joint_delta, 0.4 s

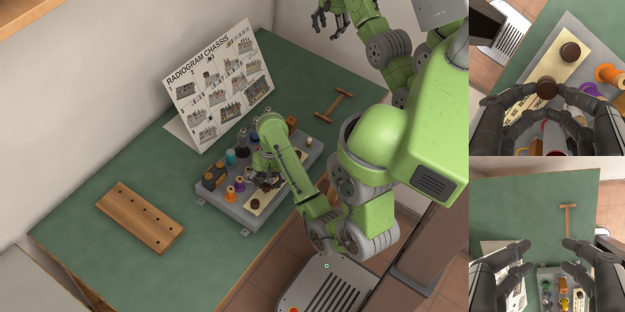R joints 30 8 86 21 114 155 -94, 496 -438 301, 0 0 -100, -100 4 0, 40, tips 18 -28 146, 18 28 147, -18 28 147, -18 -28 147. L joints -23 -22 40 98 114 155 -8, 371 77 115, 0 0 -100, 81 58 0, 21, tips 18 18 145, 18 -19 145, -18 -5 141, -18 5 141. Torso joints 828. Base. Camera -32 772 1341, 36 -47 -81, -79 -61 1

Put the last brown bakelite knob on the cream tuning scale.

R500500500500500500500501t500500500i500499500m500501500r500499500 L501504490503507492506485t500472486i501543475m500526483r500474483 B500500500
